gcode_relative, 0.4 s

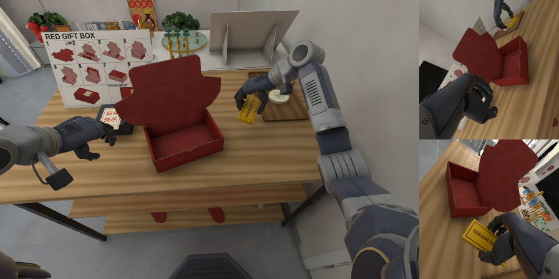R 601 -169 131, 1 -1 -100, 40 92 0, 50, tips 15 13 124, 21 78 125, 4 78 125, -13 77 121, -27 74 109. L 411 265 183, 24 9 -97, -81 57 -15, 32, tips 15 -23 124, 21 -70 125, 4 -71 125, -13 -71 122, -28 -73 110. Base. Head -3 52. Camera 108 -4 594, 61 -3 -79, -5 -100 0

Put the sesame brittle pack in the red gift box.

T1 G91 G1 X-18.8 Y98.3 Z1.0 A0.0 B0.0 C24.0 S34.7
T1 M100 (thumb) -1.6 0.2 0.1
T2 G91 G1 X0.0 Y0.3 Z-0.1 A0.0 B0.0 C0.0 S31.7
